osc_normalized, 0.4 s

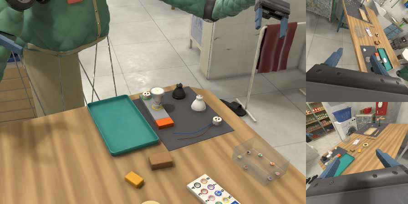R 467 -535 296, 90 29 -33, 31 -95 0, 110. L 849 205 237, 36 -77 -53, -74 -58 34, 83. Camera 1190 -870 665, -51 65 -57, 79 62 1

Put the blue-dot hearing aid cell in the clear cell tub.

[-0.006, -0.008, -0.001, 0.000, 0.000, -0.001, -1.00, 0.134, -0.547, -0.092, 0.173, 0.056, 0.064, -0.22]
